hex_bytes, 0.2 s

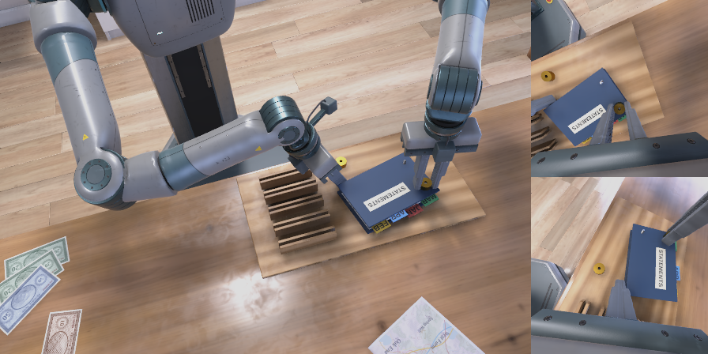R 74 841 581, 43 90 9, 45 -12 -89, 0. L 247 813 548, 0 100 -1, 100 0 1, 24. Base. Camera 868, -9 81 58, 99 11 0

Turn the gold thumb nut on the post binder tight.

800800800800800800FFF800800800800800800DB5800800800
